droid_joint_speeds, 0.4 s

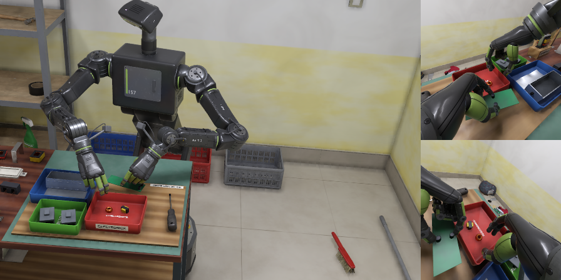R joints 75 14 -65 65 72 -62 8, 612 29 103, -8 14 -99, 76 65 3, 37, tips 15 21 124, 24 73 125, 6 73 125, -10 41 66, -21 39 60. L joints 54 45 -57 109 55 -56 67, 524 85 91, -2 -57 -82, -100 3 1, 17, tips 17 -25 124, 15 -70 125, 7 -45 63, -10 -43 56, -22 -42 51. Torso joints 408. Base. Camera 1926 641 1165, -85 -15 -51, -22 97 7

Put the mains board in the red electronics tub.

[-0.32, 0.79, 0.28, 0.95, -0.05, 0.14, 0.59, 0.61, 0.000, 0.000, 0.000, 0.000, 0.000, 0.000, 0.000, 0.000, 0.000, 0.000, 0.000, 0.000, 0.000, 0.000, 0.000, 0.22, -0.45, 0.03, -0.82, -0.19, -0.01, 0.00, 0.98, -0.001, -0.014, -0.006, 0.001, 0.016, -0.007, 0.000, 0.000, 0.000, 0.000, 0.000, 0.000, 0.000, 0.000, 0.000, 0.000, 0.000, 0.000, 0.000]
